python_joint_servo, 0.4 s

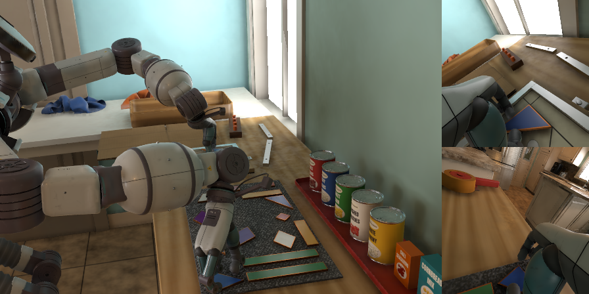R joints 129 75 -100 93 66 -113 154, 638 -692 15, 11 -13 -99, -73 -69 1, 30, tips 24 23 133, 25 93 135, 9 54 93. L joints 136 21 -108 96 73 -102 145, 789 46 21, 9 -3 -100, -34 -94 0, 5, tips 24 -36 133, 26 -76 135, 8 -47 86. Torso joints 293. Camera 448 -1509 641, 22 91 -35, 97 -26 -6
right.servo_j([2.249, 1.309, -1.747, 1.615, 1.144, -1.972, 2.683])
right.gripper.move(0.030)
right.move_thumb(0.024, 0.023, 0.133)
right.move_index(0.025, 0.093, 0.135)
right.move_middle(0.009, 0.054, 0.093)
left.servo_j([2.374, 0.363, -1.890, 1.682, 1.273, -1.780, 2.537])
left.gripper.move(0.005)
left.move_thumb(0.024, -0.036, 0.133)
left.move_index(0.026, -0.076, 0.135)
left.move_middle(0.008, -0.047, 0.086)
torso.move(0.293)

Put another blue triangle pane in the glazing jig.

right.move_index(0.024, 0.093, 0.135)
right.move_middle(0.009, 0.054, 0.092)
left.servo_j([2.371, 0.362, -1.894, 1.685, 1.264, -1.780, 2.545])
left.gripper.move(0.000)
left.move_thumb(0.025, -0.045, 0.130)
left.move_index(0.029, -0.068, 0.131)
